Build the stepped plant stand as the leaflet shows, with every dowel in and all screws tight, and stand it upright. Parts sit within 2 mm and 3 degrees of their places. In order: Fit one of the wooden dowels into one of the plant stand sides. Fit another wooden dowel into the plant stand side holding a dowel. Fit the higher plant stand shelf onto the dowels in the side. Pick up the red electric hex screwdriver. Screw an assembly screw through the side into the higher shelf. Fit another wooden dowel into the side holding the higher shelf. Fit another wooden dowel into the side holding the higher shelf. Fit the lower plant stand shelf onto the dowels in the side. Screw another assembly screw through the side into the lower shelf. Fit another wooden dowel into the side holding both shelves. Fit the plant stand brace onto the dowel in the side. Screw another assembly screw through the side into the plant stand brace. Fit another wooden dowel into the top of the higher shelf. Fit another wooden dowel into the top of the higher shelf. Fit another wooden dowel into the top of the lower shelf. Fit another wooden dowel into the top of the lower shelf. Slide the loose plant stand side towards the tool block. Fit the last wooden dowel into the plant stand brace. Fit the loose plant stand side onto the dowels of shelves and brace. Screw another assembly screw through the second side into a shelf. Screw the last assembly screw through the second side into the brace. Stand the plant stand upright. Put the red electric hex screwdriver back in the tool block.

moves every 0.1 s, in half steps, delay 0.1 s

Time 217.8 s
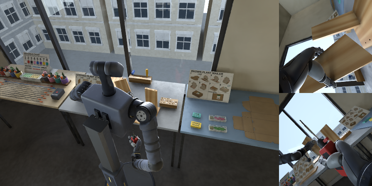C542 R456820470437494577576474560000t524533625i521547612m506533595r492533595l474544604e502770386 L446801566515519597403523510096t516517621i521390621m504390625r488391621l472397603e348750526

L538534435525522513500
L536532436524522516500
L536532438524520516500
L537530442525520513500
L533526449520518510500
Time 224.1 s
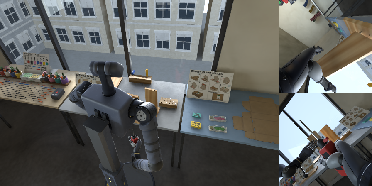C542 R456820470437494577576474560000t524533625i521547612m506533595r492533595l474544604e502770386 L443798535557490582418501557096t515525616i521381616m504380617r488380613l472383593e340740527

L437408513500538502500
L436408515500538502500
L436406517500538502500
L436410519499538504500
L444422517499534504500
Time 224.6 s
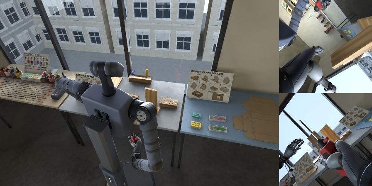C542 R456820470437494577576474560000t524533625i521547612m506533595r492533595l474544604e502770386 L426773537582492557442500582096t515525616i521381616m504380617r488380613l472383593e325707526

L456438515498526502500
L477464509500516500500
L493488504500506500500
L500498502
hold
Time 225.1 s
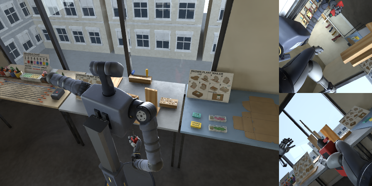C542 R456820470437494577576474560000t524533625i521547612m506533595r492533595l474544604e502770386 L419762539590495543457499590096t515525616i521381616m504380617r488380613l472383593e322699521

B501500501
B506500511
B515500528
B522501543
L501502508 B524501546
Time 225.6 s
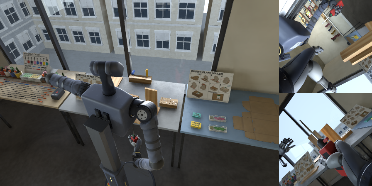C542 R456819473433494574572473564000t524533625i521547612m506533595r492533595l474544604e508770396 L415762541587494548452499588096t515525616i521381616m504380617r488380613l472383593e319699518

L499502506 B519501536
L498500498 B510500518
B502500513
L499496488 B500500521
B500500532
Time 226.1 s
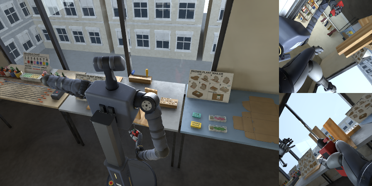C542 R456820482426494566565474571000t524533625i521547612m506533595r492533595l474544604e515770407 L408763546582494557443499582096t515525616i521381616m504380617r488380613l472383593e314699511

L500500502 B500500529
B500500516
hold
hold
hold
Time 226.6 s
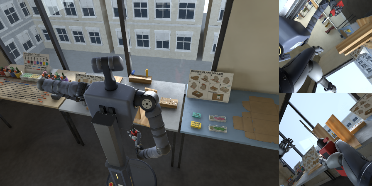C542 R453820484421494561560474575000t524533625i521547612m506533595r492533595l474544604e517770412 L401763543578494562437499578096t515525616i521381616m504380617r488380613l472383593e311699504

hold
hold
hold
R515496528502500486500
R535492555507498474500
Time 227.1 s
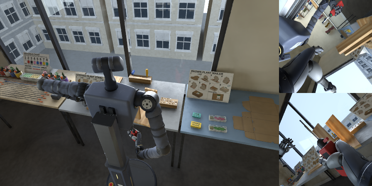C542 R454820484421495561560473575000t524533625i521547612m506533595r492533595l474544604e518770412 L401762543578494562438499578096t515525616i521381616m504380617r488380613l472383593e311699504

R550486567509498466500
R560484566509498462500
R567482560511498462500
R567482552511498462500
R569480544511498462500
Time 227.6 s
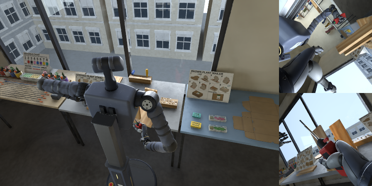C542 R467817499421512560548451573000t524533625i521547612m506533595r492533595l474544604e529768415 L402762543578494562438499578096t515525616i521381616m504380617r488380613l472383593e311699504

R571478540511498462500
R573478538513498462500
R573478536513500462500
R571480534513500462500
R569480532513498464500
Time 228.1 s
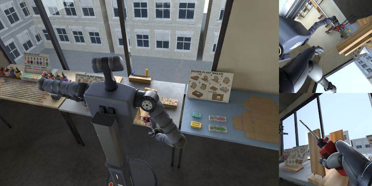C542 R488812511429534562523428565000t524533625i521547612m506533595r492533595l474544604e545760419 L402762543578494562438499578096t515525616i521381616m504380617r488380613l472383593e311699504

R569478532511498464500
R567478530511500462500
R565480530513500462500
R563480530513500462500
R561480530513500462500
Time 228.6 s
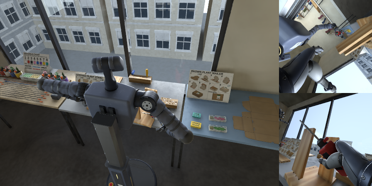C542 R506808520443548567496417556000t524533625i521547612m506533595r492533595l474544604e555752422 L402762543578494562438499578096t515525616i521381616m504380617r488380613l472383593e311699504

R559482530513500464500
R555484531511498464500
R553484533511498462500
R551484535513500462500
R547486535513500462500
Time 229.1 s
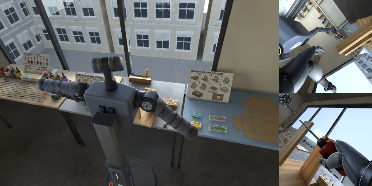C542 R522804529460556573467417546000t524533625i521547612m506533595r492533595l474544604e561747425 L402762543578494562438499578096t515525616i521381616m504380617r488380613l472383593e311699504

R543484537513500462500
R541486537511500464500
R537488539511500464500
R535490543513500462500
R533490545513500462500
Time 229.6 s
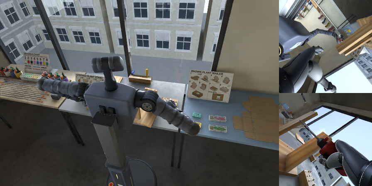C542 R534801540480557580440429536000t524533625i521547612m506533595r492532595l474544604e564745431 L402762543578494562438499578096t515525616i521381616m504380617r488380613l472383593e311699504

R529492547511500462500
R523492549511500464500
R521494549513500464500
R519496550513500462500
R515496554511500462500
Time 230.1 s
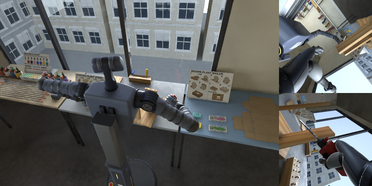C542 R542799554498550587418449528000t524533625i521547612m506533595r492532595l474544604e564748439 L402762543578494562438499578096t515525616i521381616m504380617r488380613l472383593e311699504

R513498558511502464500
R508498560513502464500
R504500562513500464500
R500500564511500464500
R496502566511500462500
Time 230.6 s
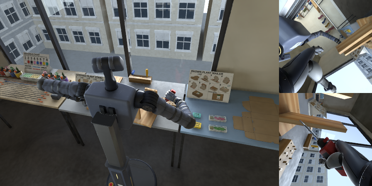C542 R545798571514536592406476523000t524533625i521547612m506533595r492532595l474544604e561753451 L402762543578494562438499578096t515525616i521381616m504380617r488380613l472383593e311699504

R494504568511500462500
R492504572511502464500
R488506576511502464500
R484506578511500464500
R482508578511500464500
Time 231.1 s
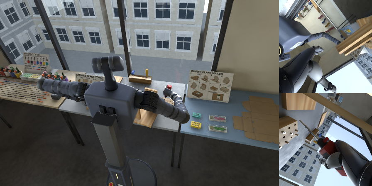C542 R543799591524518595403507523000t524533625i521547612m506533595r492532595l474544604e552758468 L402762543578494562438499578096t515525616i521381616m504380617r488380613l472383593e311699504

R482508570509502468500
R483506556507502476500
R491500530504500486500
R498498508
hold
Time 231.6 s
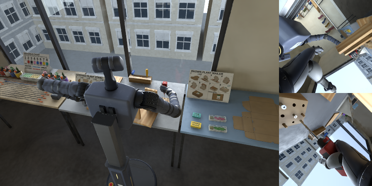C542 R540801605527505596407527525000t524533625i521547612m506533595r492532595l474544604e544760479 L401762543578494562438499578096t515525616i521381616m504380617r488380613l472383593e311699504

R500498498498500502500
hold
hold
R498514500498500500500
R496524498496500500500
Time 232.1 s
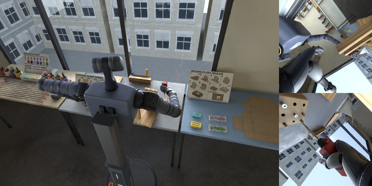C542 R540801605527505596407527525000t524533625i521547612m506533595r492532595l474544604e543760480 L401762543578494562438499578096t515525616i521381616m504380617r488380613l472383593e311699504

R496524498
R500516498
R500512498
R500514498
R500514498
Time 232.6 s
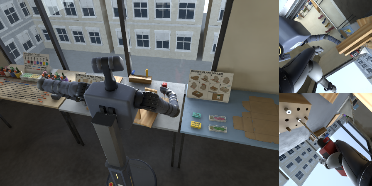C542 R539805605527507596407527524000t524533625i521546612m506533595r492532595l474544604e541761482 L401762543578494562438499578096t515525616i521381616m504380617r488380613l472383593e311699504

hold
R502510498
R502504498
R502498496
R500492496
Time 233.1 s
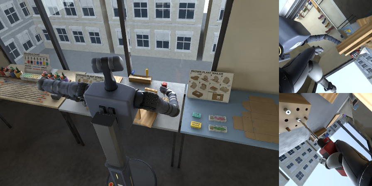C542 R539805605527508596407527524000t524533625i521547612m506533595r492532595l474544604e542761481 L401762543578494562438499578096t515525616i521381616m504380617r488380613l472383593e311699504

R500486498
R500480500
R500474500
R498466500
R500464500
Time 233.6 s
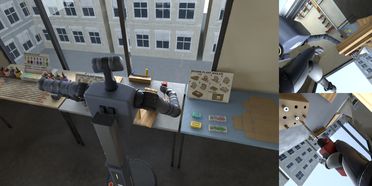C542 R539800605527507596407527524000t524533625i521547612m506533595r492532595l474544604e546759479 L401762543578494562438499578096t515525616i521381616m504380617r488380613l472383593e311699504

R500462500
R500458498
R500458498
R500474500
R498490500
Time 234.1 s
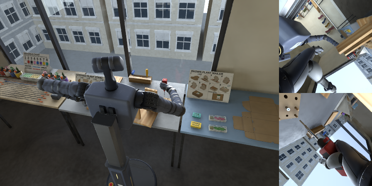C542 R540791605527507596407527524000t524533625i521547612m506533595r492532595l474544604e552754478 L402762543578494562438499578096t515525616i521381616m504380617r488380613l472383593e311699504

hold
hold
hold
R500520500
R500544500
R500554498
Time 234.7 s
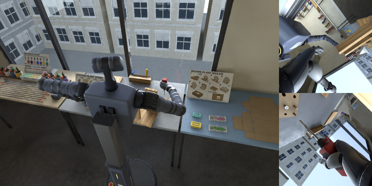C542 R539793605527507596407527524000t524533625i521547612m506533595r492532595l474544604e549757478 L402762543578494562438499578096t515525616i521381616m504380617r488380613l472383593e311699504

R500548498
R500528500
hold
R500498498
hold
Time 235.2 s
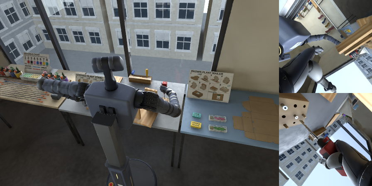C542 R539802605527507596407527524000t524533625i521546612m506533595r492532595l474544604e544760480 L401762543578494562438499578096t515525616i521381616m504380617r488380613l472383593e311699504

hold
hold
R500508500
R502518500
R500518500
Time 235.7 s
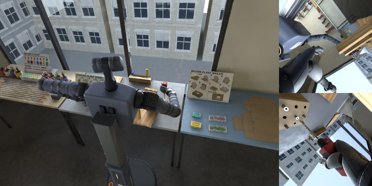C542 R540804605527507596407527524000t524533625i521546612m506533595r492532595l474544604e542761481 L402762543578494562438499578096t515525616i521381616m504380617r488380613l472383593e311699504

R500512500
R500510498
R500512498
R500514498
R500510498
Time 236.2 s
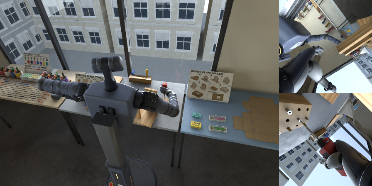C542 R540805605527507596407527524000t524533625i521546612m506533595r492532595l474544604e541761482 L401762543578494562438499578096t515525616i521381616m504380617r488380613l472383593e311699504

R500502500
R500498500
R500492498
R500486498
R500482500
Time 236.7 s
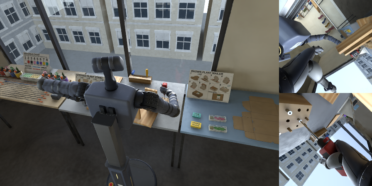C542 R540805605527507596407527524000t524533625i521546612m506533595r492532595l474544604e542761481 L402762543578494562438499578096t515525616i521381616m504380617r488380613l472383593e311699504

R500480500
R500472500
R500466500
R500464500
R500462498
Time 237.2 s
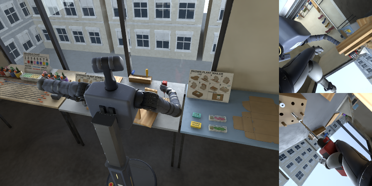C542 R540798605527507596407527524000t524533625i521546612m506533595r492532595l474544604e547758479 L402762543578494562438499578096t515525616i521381616m504380617r488380613l472383593e311699504

R500458498
R500458500
R500474500
hold
hold
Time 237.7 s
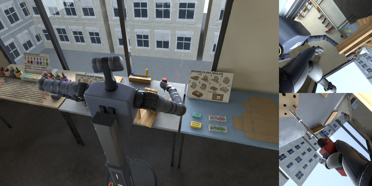C542 R540790605527507596407527524000t524533625i521546612m506533595r492532595l474544604e552754478 L402762543578494562438499578096t515525616i521381616m504380617r488380613l472383593e311699504

hold
Lt500499501i500502502m500501501
Lt500495504i500506505m500504503r500502502l500501501
Lt501491506i500510507m500509506r500507505l500504504
Lt502489506i500511506m500511506r500510506l500507506
Lt501491504m500510505r500511506l499507506
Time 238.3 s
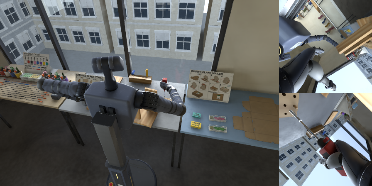C542 R540790605527507596407527524000t524533625i521546612m506533595r492532595l474544604e552754478 L402762543578494562438499578096t516518621i521390622m504388623r488386618l472387596e311699504

Lt499495502l500507505
Ll500506504
hold
R504492496498500504500 L504500500t500496501i500504501m500505500r500505500l501505503
R528464483500500518500 L532504511494494502500t500488501i500512501m500512500r500513500l501509505
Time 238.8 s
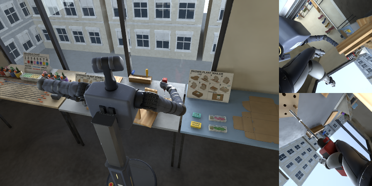C542 R540790605527507596407526524000t524533625i521546612m506533595r492532595l474544604e552754478 L402762543578494562438499578096t515512623i521395624m504395625r488394621l472396602e311699504

R561434468499500538500 L565506522488488506500t500487501i500515501m500512500r500513500
R599410445498500564500 L589504530484484508500t500486500i500513500m500512500r500513500l500508504
R624400423500502584500 L599500537482482512500t500488500i500512500m500512500r500513500l500510503
R629418403501502598500 L603494539480482515500t500488500i500511500m500512500r500512500l500511503
R613450393501502606500 L601488539479486519500t500493500i500505500m500505500r500505500
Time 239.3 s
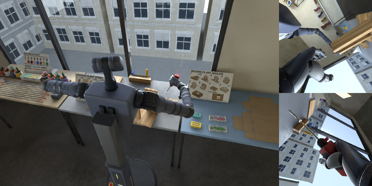C542 R565770588518523596409467525000t524533625i521546612m506533595r492532595l474544604e565745462 L424764553568510572427504568062t515492624i521416625m504414625r488415621l472412609e315709512

R587494384501504608500e504508424 L597480534479492523500t500495500i500504500m500505500r500504500l500505500
R557532379503504608500e488524426 L591472530483498528500t500495500i500503500m500501500l500503500
R523560387504504596500e474536431 L571472522487504528500t501481498i500511499m500506499
R497572396502504584500e468542439 L554474513493506526500t500495500i500503500m500502500
R477584397502504580500e458544439 L544474507495510524500t500504500i500498500e540466565
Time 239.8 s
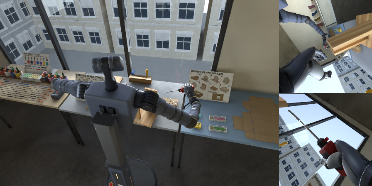C542 R577778559495529596472408526000t524533625i521546612m506533595r492532595l474544604e562751443 L446758560562535570426495567038t515477623i521426625m504421625r488419621l472417609e324714528

R445610379502504590500e438554430 L540474501495514526500
R414632360503504598500e418562426 L534472499497518530500
R396634359504504594500 L528474497499522532500
R393620373502502582500 L524476495501524530500
R399598391502502570500 L520478495501524528500
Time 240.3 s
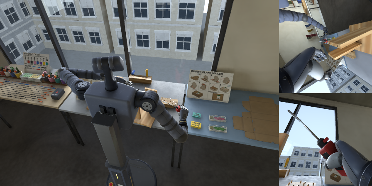C542 R555809525479515597549416524000t524533625i521546612m506533595r492532595l474544604e541765425 L455753559561553559443478579052t515487624i521420625m504420625r488419621l472417609e337701544

R408580406501502558500 L516482494499522528500
R420566420501500548500 L512484496499522530500
R430554428501500542500 L510486494499524530500
R436544430501500538500 L510488494497524528500
R438540430501498536500 L508490494497524528500
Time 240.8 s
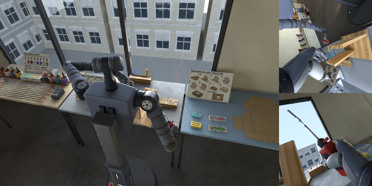C542 R537824505476503597579443522000t524533625i521546612m506533595r492532595l474544604e527770419 L458749558557567547466467588052t515487624i521420625m504420625r488419621l472417609e346694550

R440534430501498536500 L506496492497522528500
R446526433501500534500 L506498492497522528500
R456518439501500530500 L504502492495522530500
R469510451501498524500 L504506492493522530500
R485504474500498512500 L506512492491522530500
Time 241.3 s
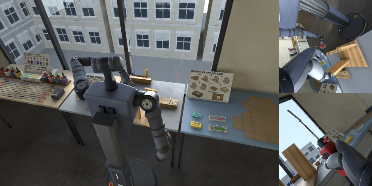C542 R522831486475493597593471522000t524533625i521546612m506533595r492532595l474544604e516771413 L459750555544584531498466594052t515487624i521420625m504420625r488419621l472417609e364688558

R494500492 L506516492489520530500
R500498500498500500500 L506520490489520530500
R500500500 L506524486489520530500
L506528482487518530500
L507532480487518530500
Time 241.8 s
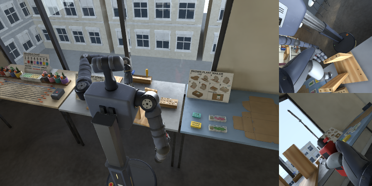C542 R522831485475493597594473522000t524533625i521546612m506533595r492532595l474544604e515771412 L460756551523596514524480595052t515487624i521420625m504420625r488419621l472417609e382689562

L509536478485518530500
L509540476485516528500
L507536476487514524500
L505528480492510518500
L502516490496506510500
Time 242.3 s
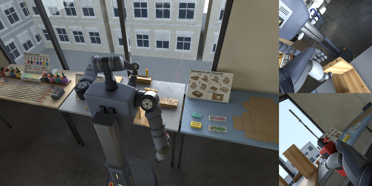C542 R522832485475493597594473522000t524533625i521546612m506533595r492532595l474544604e515771412 L461765545503600501539498592052t515487624i521420625m504420625r488419621l472417609e397694563

hold
hold
hold
hold
L500502500
L500520500
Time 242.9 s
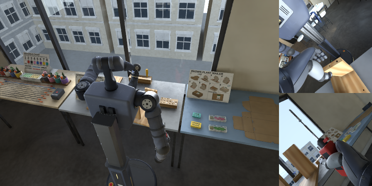C542 R522831485475493597594473522000t524533625i521546612m506533595r492532595l474544604e515771412 L461766544500600500541500591052t515487624i521420625m504420625r488419621l472417609e401696563

L498542500
L498554500
L498558500
L500560500
L500558500
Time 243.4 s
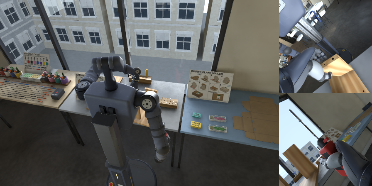C542 R522831485475493597594473522000t524533625i521546612m506533595r492532595l474544604e515771412 L461778544500600500541500591052t515487624i521420625m504420625r488419621l472417609e403704562

L498554498
L498546498
L500526500
L500508500
hold
